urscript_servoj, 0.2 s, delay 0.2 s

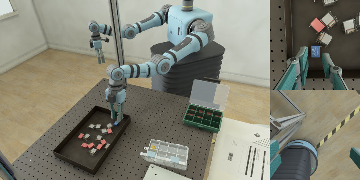R joints 70 0 45 0 -115 0, 553 -212 891, 0 0 -100, 0 -100 0, 120. L joints 68 12 38 -2 -97 34, 580 345 852, 13 13 -98, 71 -71 0, 27. Torso joints 253. Camera 669 1039 1519, -22 -77 -60, -95 32 -7
servoj([1.2164, 0.0002, 0.7915, -0.0001, -2.0082, -0.0003]) # right
rq_move(0) # right
servoj([1.1813, 0.2058, 0.6666, -0.0305, -1.6992, 0.5947]) # left
rq_move(198) # left
set_torso([0.253])

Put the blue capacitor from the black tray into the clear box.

servoj([1.1819, 0.2062, 0.5561, -0.0301, -1.5838, 0.5975]) # left
